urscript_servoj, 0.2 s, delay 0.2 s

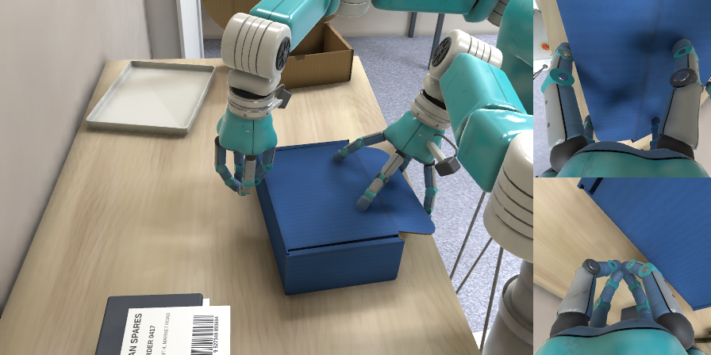R joints 102 27 -80 60 95 -86 -35, 589 -67 78, 11 -2 -99, 2 100 -2, 7, tips 0 -10 122, 6 0 122, 0 10 122, -5 0 123. L joints 99 21 -75 112 -109 95 154, 383 -32 60, 41 -2 -91, 67 68 29, 126, tips 0 80 120, 76 0 121, 0 -75 122, -80 0 120. Torso joints 308. Base. Camera 698 552 573, -18 -77 -61, -97 23 0
servoj([1.7793, 0.4714, -1.4030, 1.0531, 1.6596, -1.5009, -0.6058]) # right
rq_move(241) # right
set_thumb([0.000, -0.010, 0.122]) # right
set_index([0.006, 0.000, 0.122]) # right
set_middle([0.000, 0.010, 0.122]) # right
set_ring([-0.005, 0.000, 0.123]) # right
servoj([1.7363, 0.3640, -1.3039, 1.9555, -1.9024, 1.6517, 2.6844]) # left
rq_move(0) # left
set_thumb([0.000, 0.080, 0.120]) # left
set_index([0.076, 0.000, 0.121]) # left
set_middle([0.000, -0.075, 0.122]) # left
set_ring([-0.080, 0.000, 0.120]) # left
set_torso([0.308])
set_base([0.000, 0.000, 0.0000])

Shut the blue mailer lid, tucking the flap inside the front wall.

servoj([1.7945, 0.5791, -1.4350, 1.3478, 1.5146, -1.3986, -0.3722]) # right
rq_move(255) # right
set_thumb([0.000, -0.009, 0.121]) # right
set_index([0.003, 0.000, 0.121]) # right
set_middle([0.000, 0.007, 0.121]) # right
set_ring([-0.002, 0.000, 0.121]) # right
servoj([1.7284, 0.3908, -1.2718, 1.9672, -1.8574, 1.6398, 2.6412]) # left
set_thumb([0.000, 0.076, 0.121]) # left
set_index([0.075, 0.000, 0.121]) # left
set_ring([-0.075, 0.000, 0.122]) # left
set_base([0.000, 0.000, -0.0001])
